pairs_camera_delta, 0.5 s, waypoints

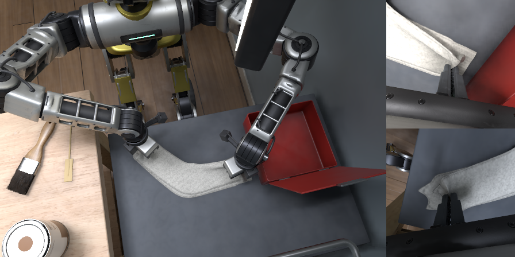R -150 64 937, 4 37 93, 75 60 -27, 4. L 144 127 922, 1 37 93, 89 -42 16, 3. Base. Camera 943, 2 -32 -95

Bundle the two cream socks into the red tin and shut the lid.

R: position x=-8 y=-3 z=+13 rotation rx=+0.2 ry=+0.0 rz=+0.0 grip=+38 | L: position x=+6 y=+2 z=+11 rotation rx=+2.1 ry=+2.0 rz=+8.4 grip=+36
